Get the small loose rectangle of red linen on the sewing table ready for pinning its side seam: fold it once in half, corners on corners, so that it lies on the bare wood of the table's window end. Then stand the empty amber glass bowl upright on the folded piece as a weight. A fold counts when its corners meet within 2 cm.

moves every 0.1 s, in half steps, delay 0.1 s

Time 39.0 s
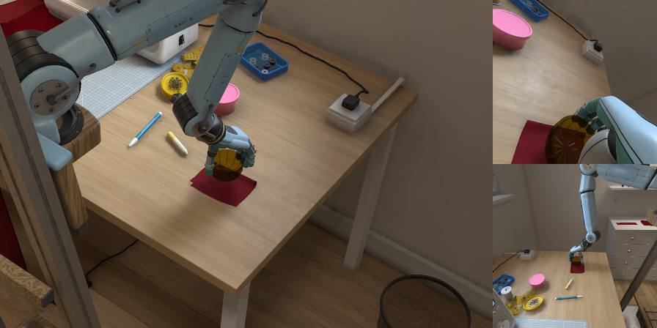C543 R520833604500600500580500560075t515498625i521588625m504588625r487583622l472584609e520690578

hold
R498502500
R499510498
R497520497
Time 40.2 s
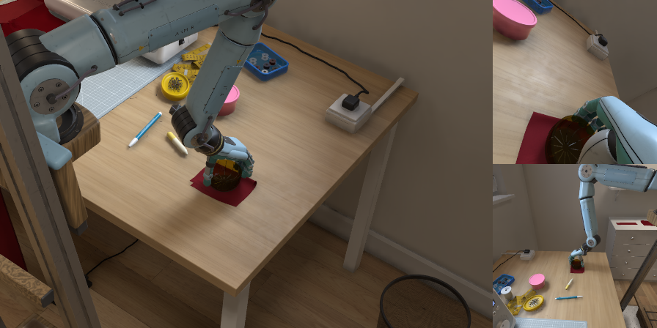C543 R520841604500600500580500560076t515497625i521588625m504588625r487583622l472584609e521697580

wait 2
R498496500t500514501i500491500m500494499
Rt500506501i500496500m500497500
R498494500t500499500i499500500m501500500
R498490500i500501500m500501500r500501500l500501500
R498482500m500501500r500502500
R498470500t500500501i500501500m500501500l500502500
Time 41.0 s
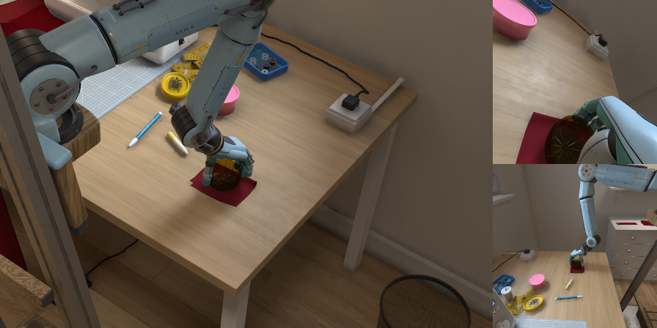C543 R520840604500600500580500560080t515495625i521590625m504590626r487584622l472585609e521697580

R499444498t500499500i500502500m500502500r500503500l500503500
R497418497t500495499i500507500m500507500r500507500l501504500
R488396491t500494499i500509501m500512500r500512500l501507498
R479388485m500511500r500513500l500509497
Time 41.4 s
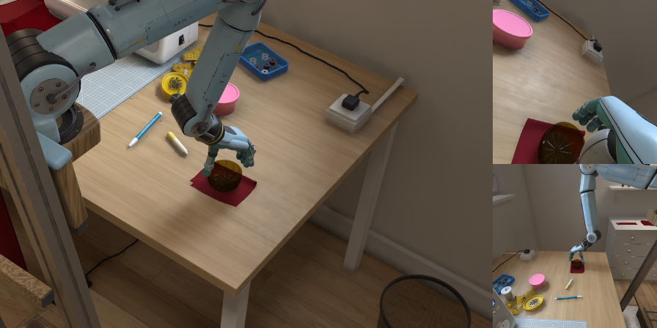C543 R519831603501600500580500560088t515492624i521595626m504595626r487590622l472590609e520689579

R468388478i500505499r500512500l499511495
R461396473i500503499l499508496
R463416473t499500500
R470436479t500501501e478440472
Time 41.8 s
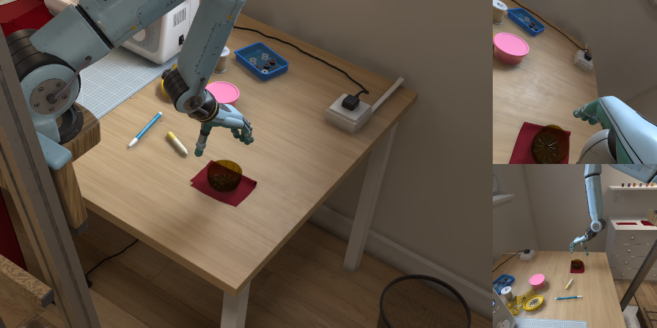C543 R514812600501600500580500560096t515489623i521600626m504604626r487604622l472601604e514670576

R482462488l501500500e488466479
R491482494l501499501e497484487
Re499496498
Rl500501500
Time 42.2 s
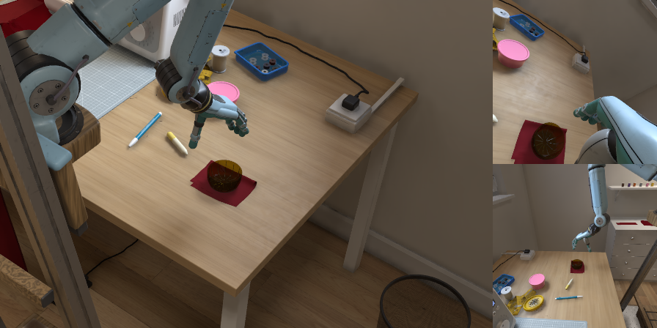C543 R511806598501600500580500560096t515490624i521600626m504604626r487604622l472602604e511662572

hold
hold
hold
hold
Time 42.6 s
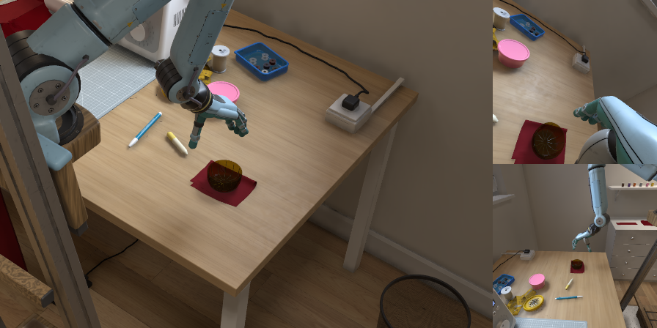C543 R511806598500600500580500560096t515490624i521601626m504604626r487604622l472601604e511662572

hold
hold
hold
hold
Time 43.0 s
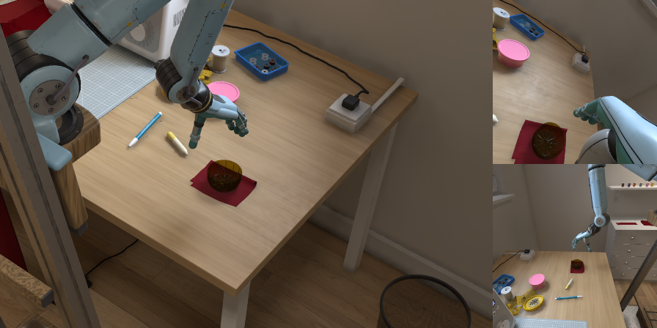C543 R511806598500600500580500560096t515490624i521601626m504604626r487604622l472601604e511662572

done
